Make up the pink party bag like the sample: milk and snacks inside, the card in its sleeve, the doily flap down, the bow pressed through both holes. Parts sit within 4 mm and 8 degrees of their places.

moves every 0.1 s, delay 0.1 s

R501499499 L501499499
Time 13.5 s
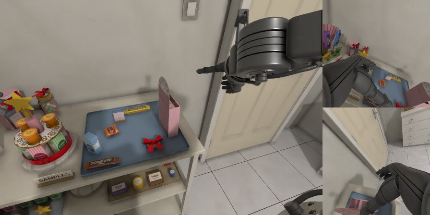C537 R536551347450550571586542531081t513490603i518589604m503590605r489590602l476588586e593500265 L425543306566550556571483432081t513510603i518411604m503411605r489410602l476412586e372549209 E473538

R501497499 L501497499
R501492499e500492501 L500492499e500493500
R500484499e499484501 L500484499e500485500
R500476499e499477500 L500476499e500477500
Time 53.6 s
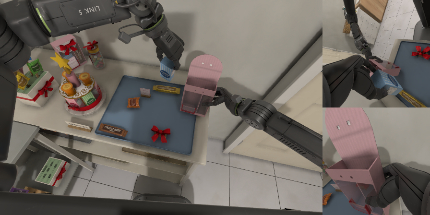C555 R543625342420556522530505595042t512511604i517566605m504566606r490566602l477561592e615590250 L506584346503594533415485551027t513489605i513436605m505462553r491465547l482465543e422542311 E503556

L517486491488483492500
L520488491488484493500
L532493491491488495500
L543499492495493497500e533496508
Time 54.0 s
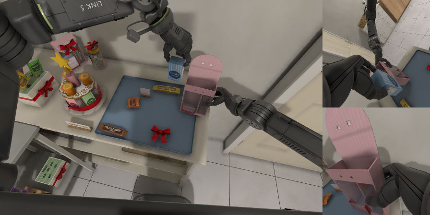C555 R543625342420556522530505595042t512511604i517566605m504566606r490566602l477561592e615590250 L514580343505598520406498535027t513489605i513436605m505462553r491465547l482465543e425541311 E503556

Rt502531492m500490497r500496499l500499500 L550504498498497498500
R500499499 L547506504
L532505505
L515502502
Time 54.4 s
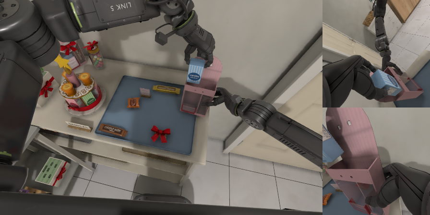C555 R543625342420556522530505595042t513511605i517566605m503566605r490566602l477561592e614590250 L530582344506598518405500532027t513489605i513436605m505462553r491465547l482465543e439541314 E503556

hold
hold
hold
L498506500503501500500
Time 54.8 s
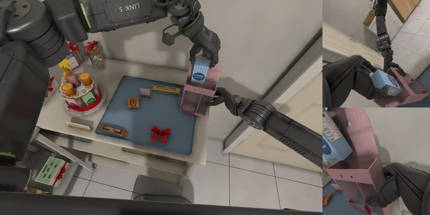C555 R543625342420556522530505595042t513511605i517566605m503566605r490566602l477561592e615590250 L531583344506598518405500533027t513489605i513436605m505462553r491465547l482465543e440541314 E503556

L498514500504503500500
L497521499504503500500
L497524498
L498527499
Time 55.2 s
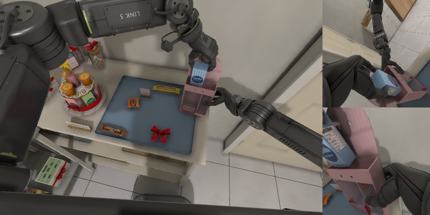C555 R543625342420556522530505595042t513511605i517566605m503566605r490566602l477561592e615590250 L530589344507597522406499535027t513489605i513436605m505462553r491465547l482465543e439544314 E503556

R499499498499500500500 L499527499
R498499496495500501500 L500520501
R497498494491500503500 L501512503
R496498491487500504500 L501505505499500500500
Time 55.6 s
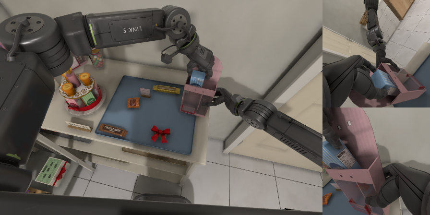C555 R543625341420556519530510595042t513511605i517566605m503566605r490566602l477561592e615589250 L531597345507597522406498535027t513489605i513436605m505462553r491465547l482465543e440548315 E503556

R496497490485500505500 L501503506
R496497489484500505500 L501504505499500501500
R496496489483500505500 L501505505499499501500
R496495489482500506500 L501506505
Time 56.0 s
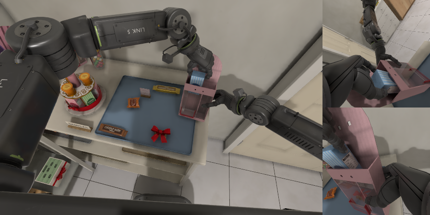C555 R541625338416554509529530591042t513511605i517566605m503566605r490566602l477560592e617585252 L532599347506598520406498535027t513489605i513436605m505462553r491465547l482465543e442550315 E503556

R496494490482499506500 L501506505499500500500
R496493490482499506500 L500506504499500500500
R496493489481500506500 L500507502498500500500
R496492489481500506500 L500507502
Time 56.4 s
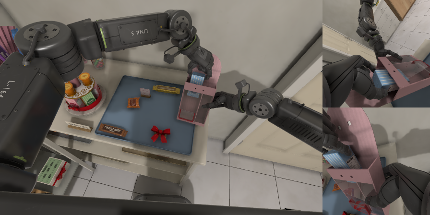C555 R540623334412548498526551582042t513511605i517566605m503566605r490566602l477560592e617582255 L532601349505598518406499535027t513489605i513436605m505462553r491465547l482465543e444552315 E503556

R496492490482500506500 L500507501499500501500
R496492491483499506500 L499507500
R496492492484499505500 L499507499499500501500
R497492493485500505500 L499505499499500500500
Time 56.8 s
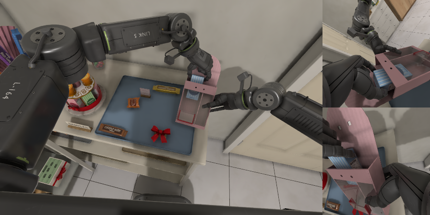C555 R539620331409540488521569569042t513511605i517566605m503566605r490566602l477560592e617581257 L532604349504598517406498535027t513489605i513436605m505462553r491465547l482465543e446553315 E503556

R497493494487500504500 L499503499499500500500t500491499i500508499r500499500
R497494496491500503500 Lt500497500i500503500
R498497497 Lt500501500i500499500r500501500
Lt500501500r500501500
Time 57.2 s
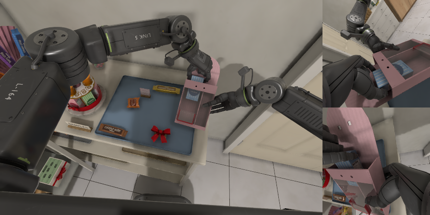C555 R538618329407534484518578560042t513511605i517566605m503566605r490566602l477560592e616581258 L532605349504599516406498535029t513490605i513435605m505462553r492465547l482465543e446554315 E503556

Lt500502500i500498500
Lt500502500i500498500
Lt500505500i500494500m500500501r500500501l500500501
Rt499531492m500490498l502501500 Lt500504500i500494500m500501505l501502502
